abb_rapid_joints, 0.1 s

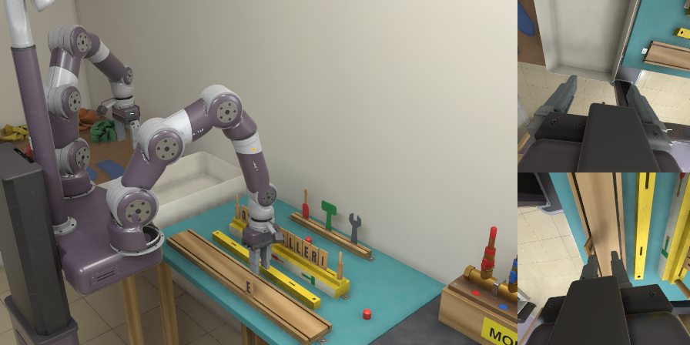R joints 15 31 25 109 -3 19 -102, 372 -276 948, -7 0 -100, 100 0 -7, 28. L joints 30 4 13 115 0 48 -30, 333 347 1150, 0 0 -100, 0 -100 0, 94. Torso joints 805. Base. Camera -475 -1314 1860, 58 70 -42, 77 -64 -2
T_ROB_R: MoveAbsJ [15.0,31.2,24.9,108.8,-3.5,18.7,-101.7], vmax, fine, tool0;
T_ROB_R: g_MoveTo 27.7;
T_ROB_L: MoveAbsJ [30.3,3.9,13.1,114.8,0.1,48.3,-30.4], vmax, fine, tool0;
T_ROB_L: g_MoveTo 94.0;
Set_torso [805.1];
Set_base [0.0,0.0,0.0];

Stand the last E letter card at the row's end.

T_ROB_R: MoveAbsJ [14.7,29.4,26.9,112.2,-4.0,15.9,-100.9], vmax, fine, tool0;
T_ROB_L: MoveAbsJ [30.2,4.0,13.1,114.7,0.1,48.3,-30.3], vmax, fine, tool0;
Set_base [-0.2,0.2,0.0];
